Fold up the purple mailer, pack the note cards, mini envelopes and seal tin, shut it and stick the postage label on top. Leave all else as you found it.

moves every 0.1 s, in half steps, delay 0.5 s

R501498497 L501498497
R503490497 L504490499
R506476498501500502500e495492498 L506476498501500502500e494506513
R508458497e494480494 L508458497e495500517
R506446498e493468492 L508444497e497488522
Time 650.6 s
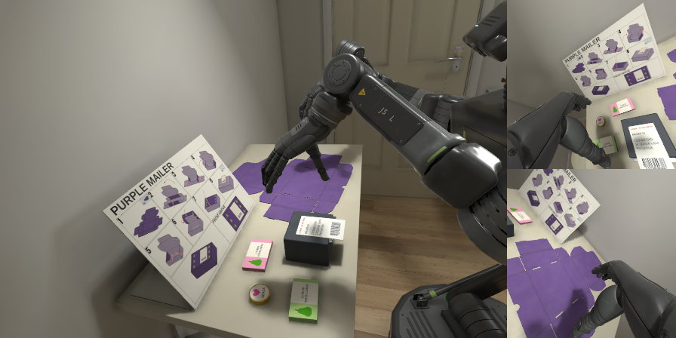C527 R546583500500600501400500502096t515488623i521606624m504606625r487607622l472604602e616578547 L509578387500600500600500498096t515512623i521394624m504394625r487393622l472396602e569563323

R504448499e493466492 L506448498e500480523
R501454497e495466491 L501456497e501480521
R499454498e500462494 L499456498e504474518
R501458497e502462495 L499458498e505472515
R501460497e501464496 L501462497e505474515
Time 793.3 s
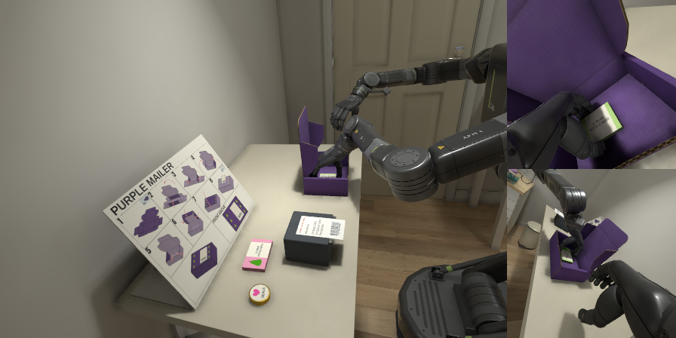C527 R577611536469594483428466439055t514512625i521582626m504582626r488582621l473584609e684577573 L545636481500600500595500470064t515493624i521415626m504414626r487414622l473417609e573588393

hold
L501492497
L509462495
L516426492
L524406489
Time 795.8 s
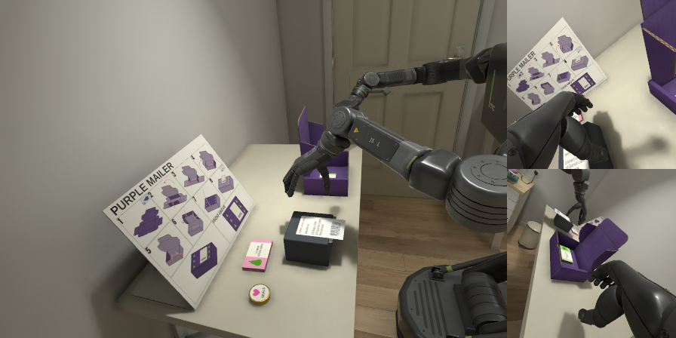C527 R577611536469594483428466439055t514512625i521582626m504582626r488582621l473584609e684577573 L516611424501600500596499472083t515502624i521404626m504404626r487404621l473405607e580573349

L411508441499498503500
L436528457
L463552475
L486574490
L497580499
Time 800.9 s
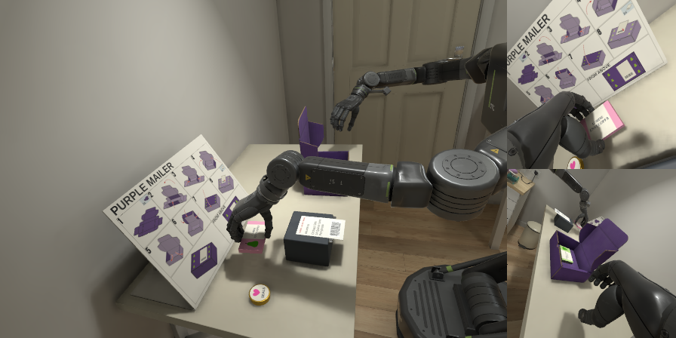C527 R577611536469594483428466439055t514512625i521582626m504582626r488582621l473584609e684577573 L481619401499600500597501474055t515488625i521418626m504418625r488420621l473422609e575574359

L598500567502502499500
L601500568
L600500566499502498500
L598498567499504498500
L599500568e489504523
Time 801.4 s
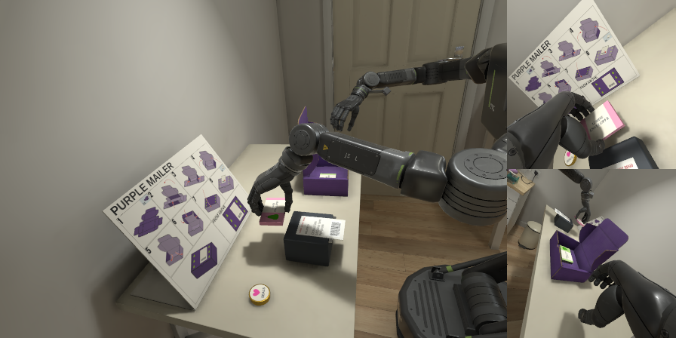C527 R577611536469594483428466439055t514512625i521582626m504582626r488582621l473584609e684577573 L498610413499600500596501474055t515488625i521418626m504418625r488420621l473422609e578571351

L598498567
L599498568500502500500
L595500570
L587498577499502498500
L575498584e474508582
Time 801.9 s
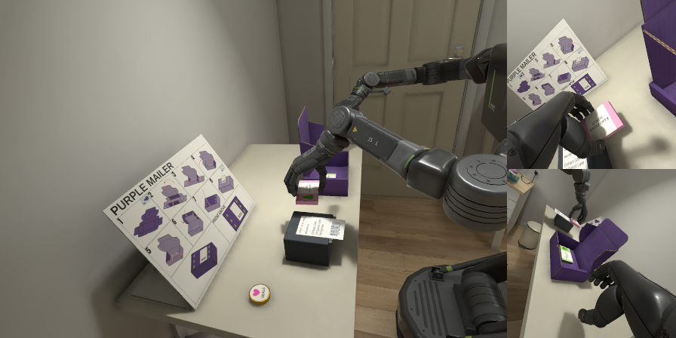C527 R577611536469594483428466439055t514512625i521582626m504582626r488582621l473584609e684577573 L526610432499600500596501472055t515488625i521418626m504418625r488420621l473422609e578574352

L562498595e476504598
L544502597500502500500e482504602
L507508595
L473516590
L457528571
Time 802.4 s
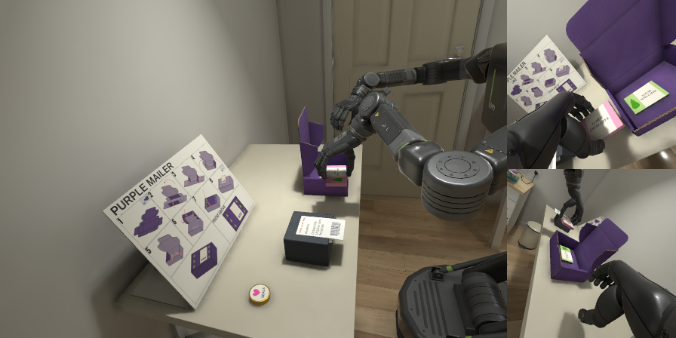C527 R577611536469594483428466439055t514512625i521582626m504582626r488582621l473584609e684577573 L549610451500600500596500470055t515488625i521418626m504418625r488420621l473422609e572577368

L461536550
L475528524
hold
hold
hold
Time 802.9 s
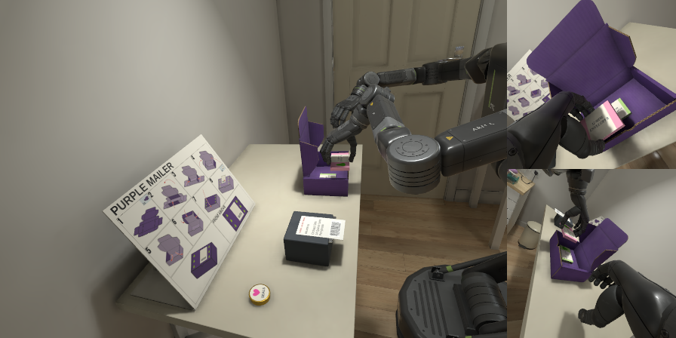C527 R577611536469594483428466439055t514512625i521582626m504582626r488582621l473584609e684577573 L552613476500600499595500470055t515488625i521418626m504418625r488420621l473422609e570578391

Li501506500m499505500r500502500
hold
hold
L499498496
hold
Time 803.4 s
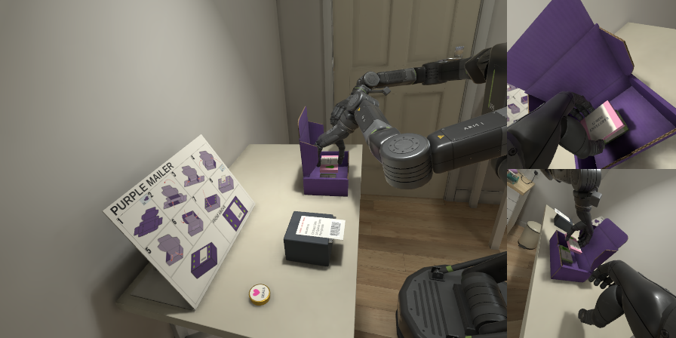C527 R577611536469594483428466439055t514512625i521582626m504582626r488582621l473584609e684577573 L548618481500600500595500470055t515488625i521418626m504418625r488420621l473422609e570580394

hold
hold
L497522499
L492546501
L490558502e507522502
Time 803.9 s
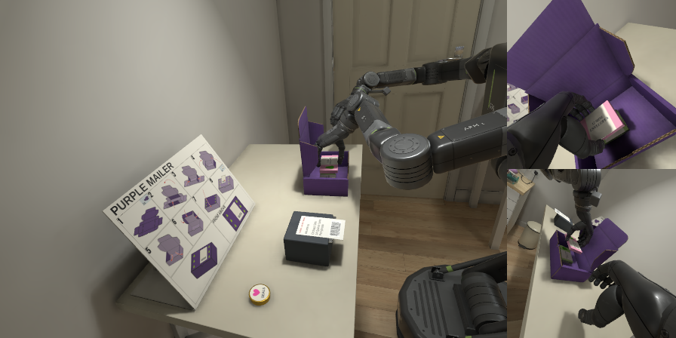C527 R577611536469594483428466439055t514512625i521582626m504582626r488582621l473584609e684577573 L548618481500600500595500470055t515488625i522418626m503418626r487420622l473422609e570580394

L492550501e505518502
L496540499e504516501
L499530498
L501514497
hold
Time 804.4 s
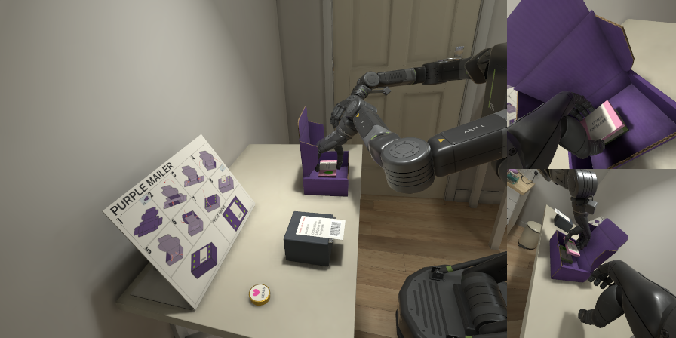C527 R577611536469594483428466439055t514512625i521582626m504582626r488582621l473584609e684577573 L546626481500600500595500470055t515488625i522418626m503418626r487420622l473422609e571583394

L501498497
L501498497502498499500
hold
hold
L501498497500500500500t500490499i500504499m500505499
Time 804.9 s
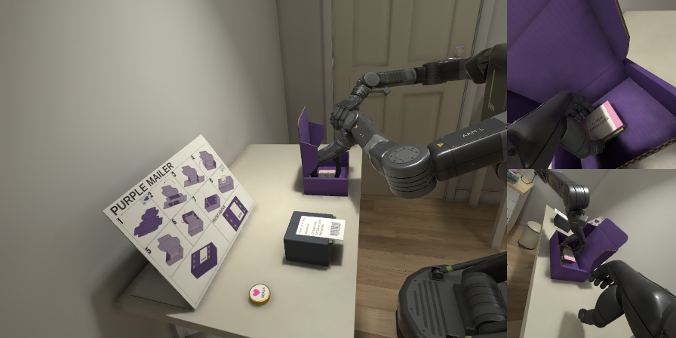C527 R577611536469594483428466439055t514512625i521582626m504582626r488582621l473584609e684577573 L546633482500600500595500469055t515488625i522418626m503418626r487420622l473422609e572586394

Lt500497500i500501500m500502500r500501500
Lt500501500i500499500m500499500r500499500l500499500
Lt500501500i500499500m500498500r500498500l500498500
Lt500501500i500498500m500498500r500497500l500497500
Lt500502500i500497500m500497500r500497500l500497500
Lt500506500i500494500m500494500r500493500l500493500
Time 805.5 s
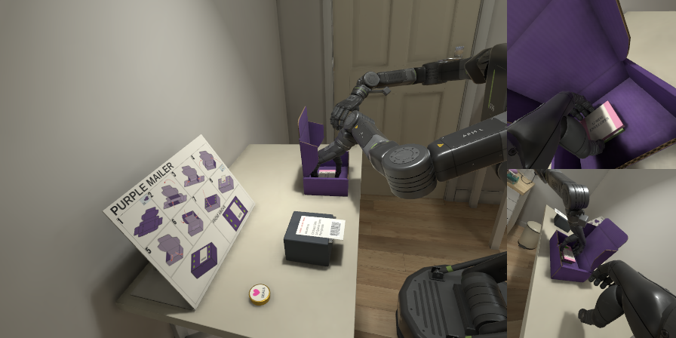C527 R577611536469594483428466439055t514512625i521582626m504582626r488582621l473584609e684577573 L546633482500600500595500470055t515488624i522418626m503418626r487420622l473422609e572586394

Lt500506500r500493500l500492500
Li499498500l500491499
Lm501499499
Li499500500
hold
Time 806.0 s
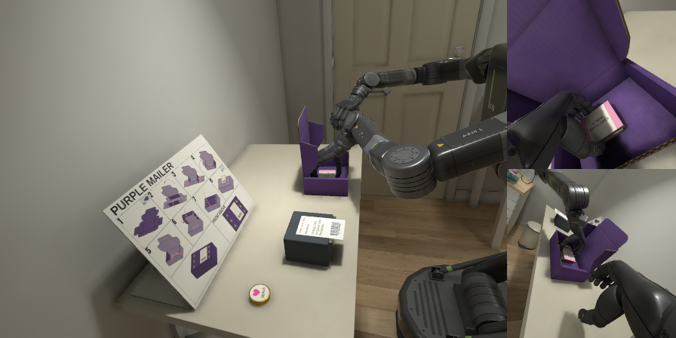C527 R577611536469594483428466439055t514512625i521582626m504582626r488582621l473584609e684577573 L546633482500600500595500470061t515491625i522414626m503415626r487417621l473419609e572586394

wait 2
L503492497
L512462493
L522426490i500499500m500499500r500499500l500499500
L530410483
L537416472e489462483
L546436445e492470460
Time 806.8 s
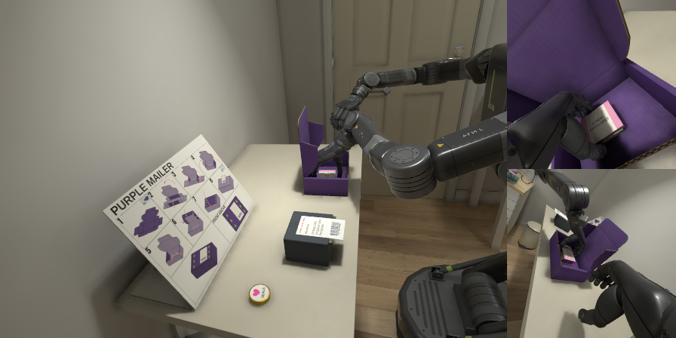C527 R577611536469594483428466439055t514512625i521582626m504582626r488582621l473584609e684577573 L546632481500600500595500470071t515496625i521411626m504410625r487410621l473409608e572586394

L550458420
L527476403
L495488398
L464494394
L445498394499498498500e525484393
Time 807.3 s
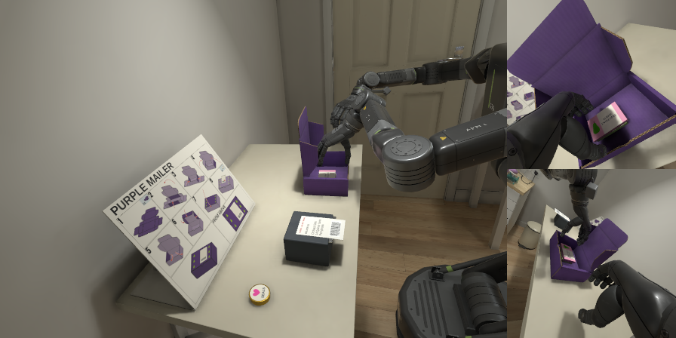C527 R577611536469594483428465439055t514512625i521582626m504582626r488582621l473584609e684577573 L554614475499600501595501470072t515496625i521410626m504410625r487410621l473408608e570578389

L432498399499496498500
L427498403500494500500
L423500404500494500500
L422498407500492500500
L419498406500492500500
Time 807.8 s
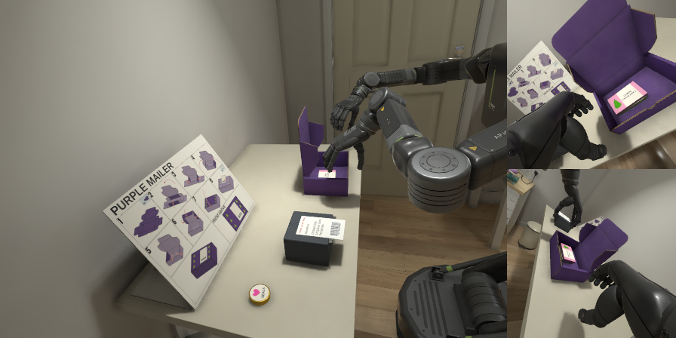C527 R577611536469594483429466439055t514512625i521582626m504582626r488582621l473584609e684577573 L551611449500600500596500471072t515496625i521410626m504410625r487410621l473408608e574577363

L422498407501492502500e527482452
L422498409501492502500
L420496408501490502500
L422498409500492500500
L422498407498492501500
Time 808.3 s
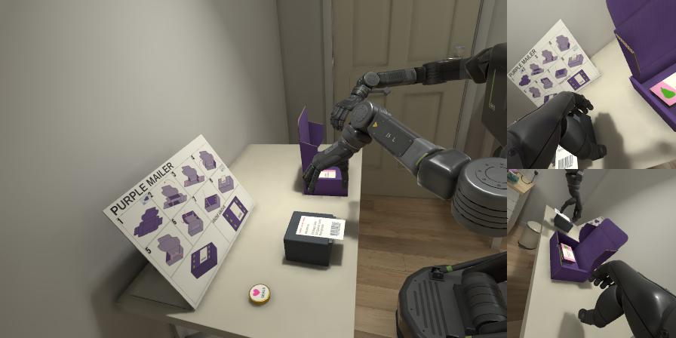C527 R577611536469594483428466439055t514512625i521582626m504582626r488582621l473584609e684577573 L531611425501600500597500476072t515496625i521410626m504410625r487410621l473408608e582573345

L422498409498492501500
L421496410501492502500
L421496410501492502500e494492506
L422498409501492502500e490492512
L425500410499492503500e480492522
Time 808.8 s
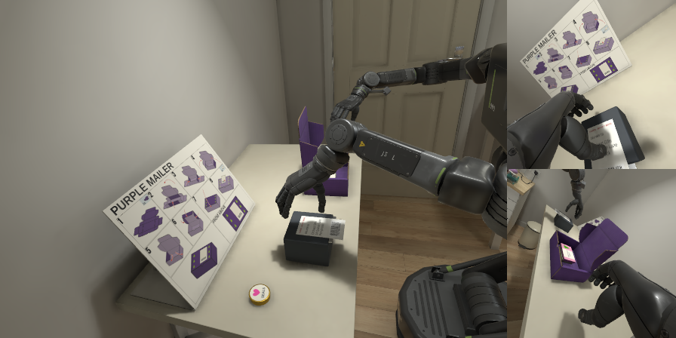C527 R577611536469594484428466439055t514512625i521582626m504582626r488582621l473584609e684577573 L510611401500600500599500483072t515496625i521410626m504410625r487410621l473408608e587571338

L430506417498492501500e478502533
L449526440498494501500e483506530
L471554466501496502500e488518521
L488574485
L497580497
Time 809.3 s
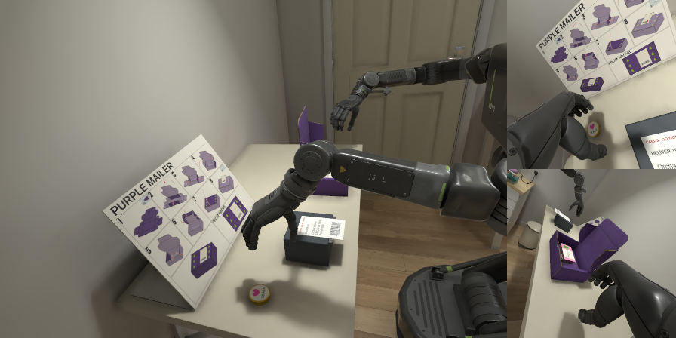C527 R577611536469594484428466439055t514512625i521582626m504582626r488582621l473584609e684577573 L489611377500600501600500490072t515496625i521410626m504410625r487410621l473408608e584569340

L502552499
L503518501
L503498501
hold
hold
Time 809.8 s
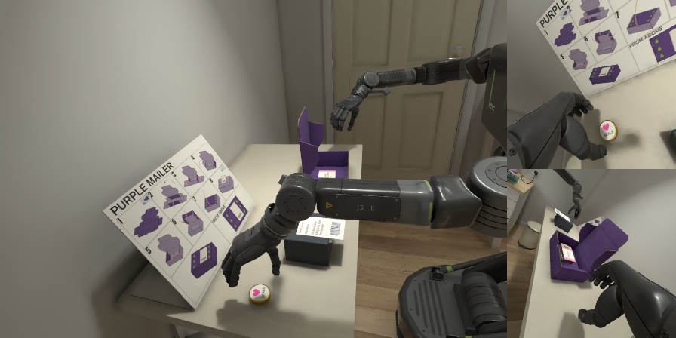C527 R577611536469594484428466439055t514512625i521582626m504582626r488582621l473584609e684577573 L481626368500600501600500493072t515496625i521410626m504410625r487410621l473408608e581574346

hold
L503496501
L503496503
hold
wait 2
L502518499
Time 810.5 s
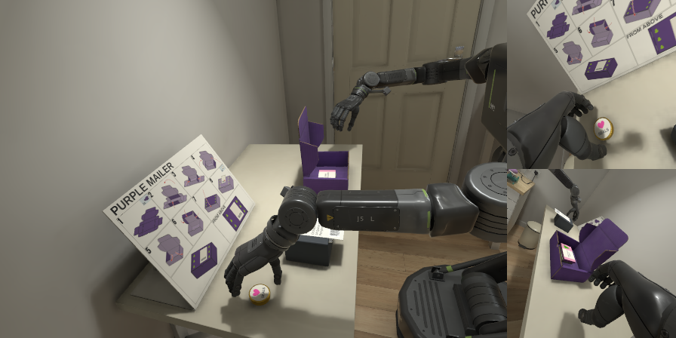C527 R577611536469594484428466439055t514512625i521582626m504582626r488582621l473584609e684577573 L481628368500600500600500493072t515496625i521410626m504410625r487410621l473408608e582575346

L502538499
L503544501
L502536499
L502520499
hold
hold
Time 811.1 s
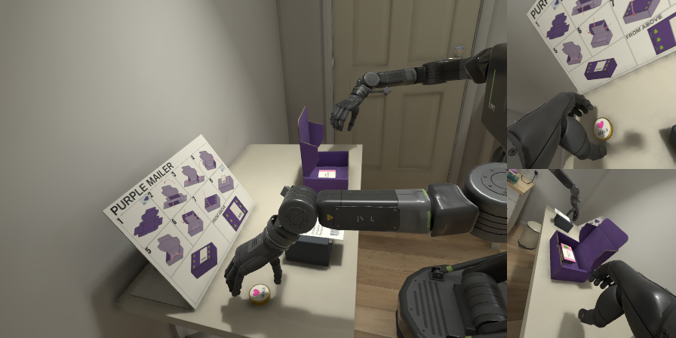C527 R577611536469594484428466439055t514512625i521582626m504582626r488582621l473584609e684577573 L481631368500600500600500493072t515496625i521410626m504410625r487410621l473408608e582577347

Lt500498500i500501500m500503500r500503500l500502501
Lt500492500i500507500m500508500r500509500l500508501
Lt500489500i500510500m500512500r500512500l500512501
Lt500489500i500510500m500512500r500512500l499512500
Lt500490500i500511500m500512500r500512500l499511500
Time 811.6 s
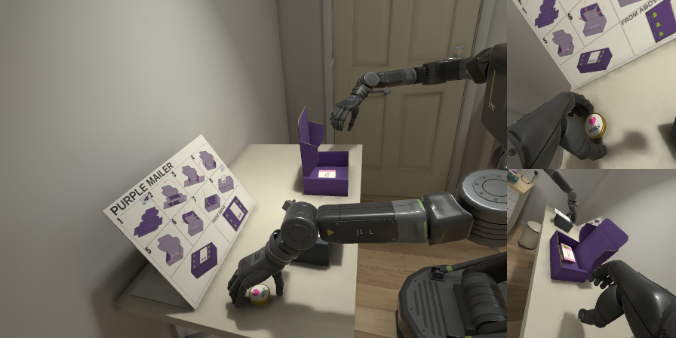C527 R577611536469594484428466439055t514512625i521582626m504582626r488582621l473584609e684577573 L481637368500600501600500494072t515496625i521410626m504410625r487410621l473408608e581579348

Lt500491500i500512500m500507500r500505500l499504500
Lt500499500i500506500m499500500r500505500l500505500
Lt501498499i500501499m500500499r500503500
Lt501492498i500503498m500502499
Lt501486497i500506498m500504499
Lt501487498
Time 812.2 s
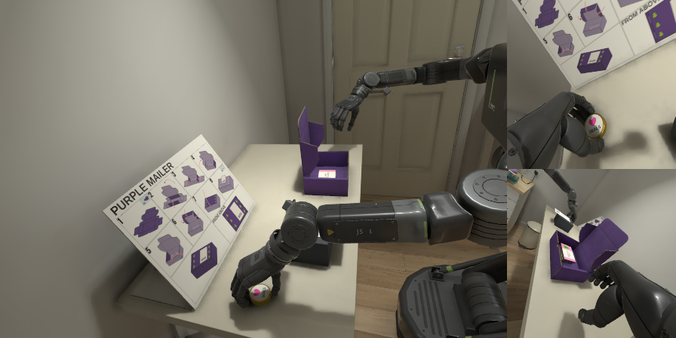C527 R577611536469594484428466439055t514512625i521582626m504582626r488582621l473584609e684577573 L481637368500600500600500494045t515484625i521423626m504425626r487426622l472424609e581579348

Li499508499m500505499r500501500l500502500
hold
hold
hold
hold
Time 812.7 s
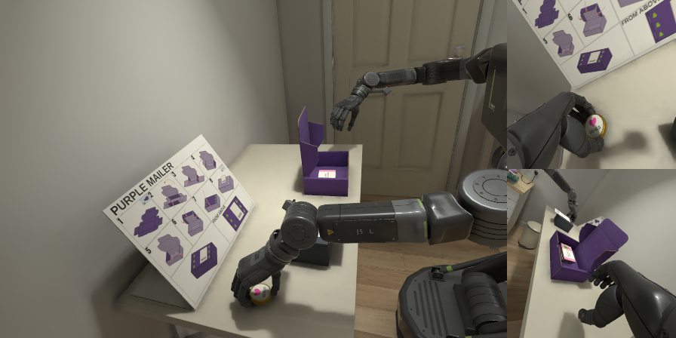C527 R577611536469594484428466439055t514512625i521582626m504582626r488582621l473584609e684577573 L481637368500600500600500494043t515483624i521424625m504425625r487430622l472428609e581579348

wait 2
L502454499
L502410499
L502386499
L506394506e498456488
L521418524500502500500
L540442547499504498500
L561472569499506498500
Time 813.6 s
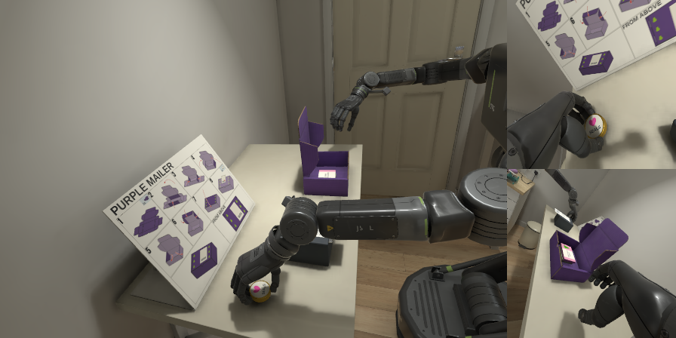C527 R577611536469594484428466439055t514512625i521582626m504582626r488582621l473584609e684577573 L481632368500600501600500493043t515483624i521424625m504425625r487431621l473429609e582578347

L574488588500508500500t500488498i500508499
L583498595500510500500
L585498599500510500500
L582498598500508500500
L582498598501508497500e496500506
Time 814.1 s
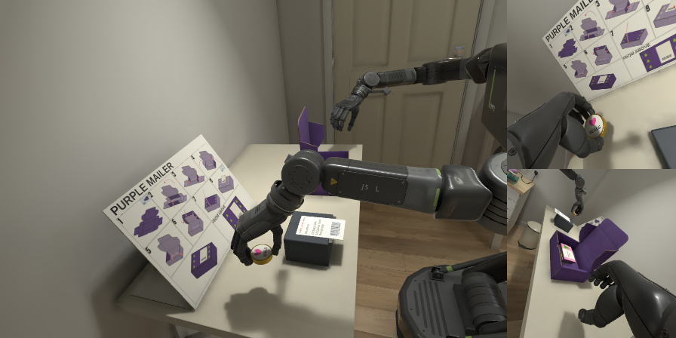C527 R577611536469594484428466439055t514512625i521582626m504582626r488582621l473584609e684577573 L487611375500600500600500492043t515483624i521424625m504425625r487431621l473429609e583569342

L581500596501508497500
L584498597499510498500
L584498597500510500500
L582498598500508500500
L581498596500508500500e472508546
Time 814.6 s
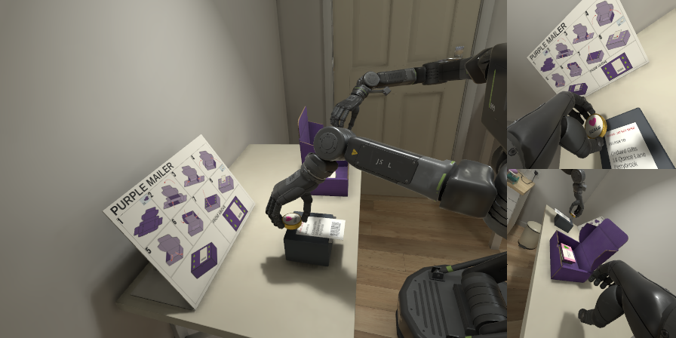C527 R577611536469594483428466439055t514512625i521582626m504582626r488582621l473584609e684577573 L509610402499600500599501484043t515483624i521425625m504425625r487431621l473429609e586571339

L581498596499508498500e468506554
L581498594499508498500
L580498597502508499500
L576498598502508499500
L573498601e470510598
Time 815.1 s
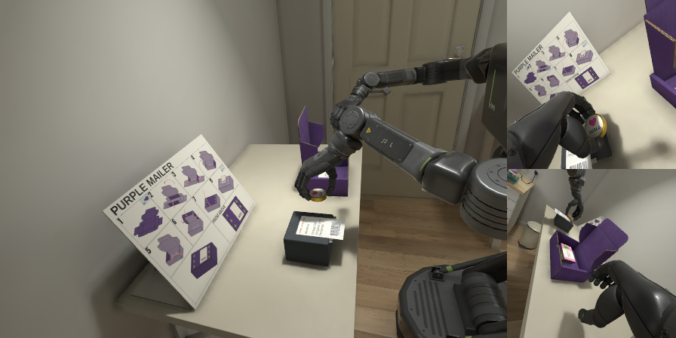C527 R577611536469594483428466439055t514512625i521582626m504582626r488582621l473584609e684577573 L530611428499600500597501476043t515483624i521425625m504425625r487431621l473429609e580573347

L563498605500504500500e473504608
L552500609500508500500e481502613
L531504614500520500500
L510508617500530500500
L499510620500538500500
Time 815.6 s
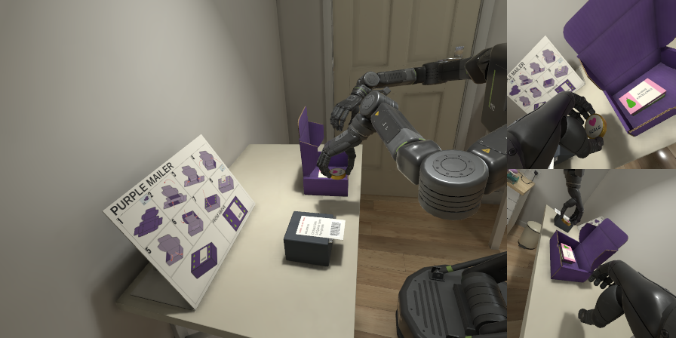C527 R577611536469594483428466439055t514512625i521582626m504582626r488582621l473584609e684577573 L548611451500600500595500470043t515483624i521425625m504425625r487431621l473429609e574576362

L493514617502540499500
L491524599503534501500e510502569
L490532572503526501500
L492520537
L495508510
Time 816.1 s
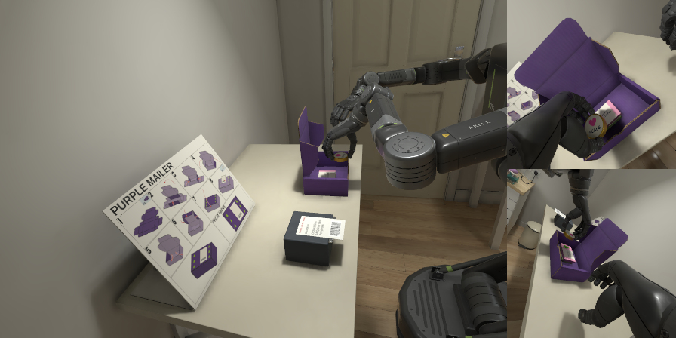C527 R577611536469594483428466439055t514512625i521582626m504582626r488582621l473584609e684577573 L557612484500600499588499452043t515483624i521425625m504425625r487431621l473429609e570577394

hold
hold
hold
L501498497
L501498496
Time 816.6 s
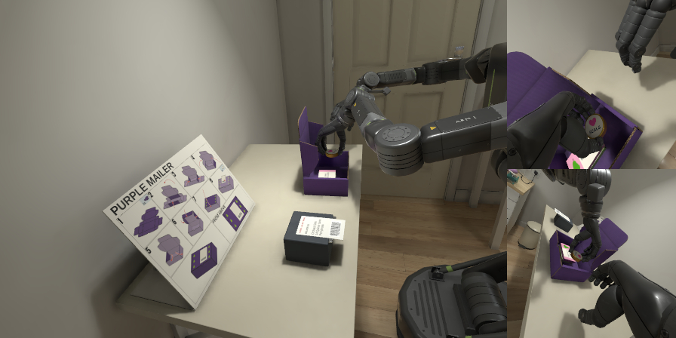C527 R577611536469594483428466439055t514512625i521582626m504582626r488582621l473584609e684577573 L555618501500600500577500437043t515483624i521425625m504425625r487431621l473429609e572578406

hold
L501498496
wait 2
L497526497
L491556499
L489572500
